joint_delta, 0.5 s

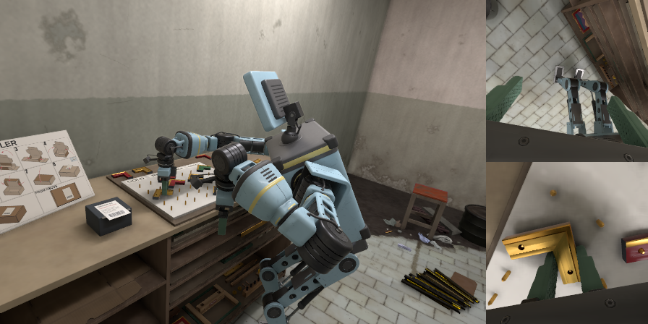R joints 121 -2 -83 45 -94 95 43, 636 -12 907, 0 0 -100, 6 -100 0, 25. L joints 132 84 -72 118 -62 105 -138, 370 382 1043, 1 -26 -97, 0 -97 26, 110. Torso joints 353. Base. Camera 367 1129 1486, -5 -94 -34, -99 1 11

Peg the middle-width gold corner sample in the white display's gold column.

R500496497493499501497515 B500500500
